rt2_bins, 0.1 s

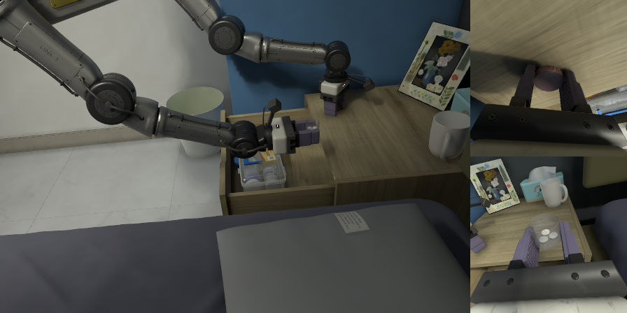R 596 154 572, 81 59 0, 59 -81 0, 33. L 542 434 480, 0 0 -100, -5 -100 0, 38. Camera 923 -577 1100, -50 63 -59, 82 56 -10

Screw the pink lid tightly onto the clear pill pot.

0 128 128 128 128 128 128 251 128 128 133 128 128 128 251
